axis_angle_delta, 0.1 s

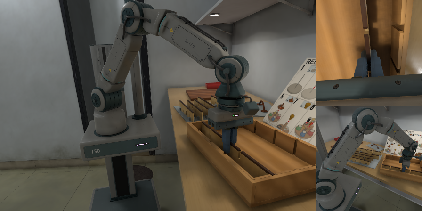R 480 361 42, 1 1 -100, 2 -100 -1, 5. Base. Camera 900 85 313, -95 17 -27, 20 98 -6

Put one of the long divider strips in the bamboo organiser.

position: 0.0 0.0 -0.4; rotation: -0.32 0.94 0.07 0.5; gripper: 1.8
base: 0.0 0.0 0.0
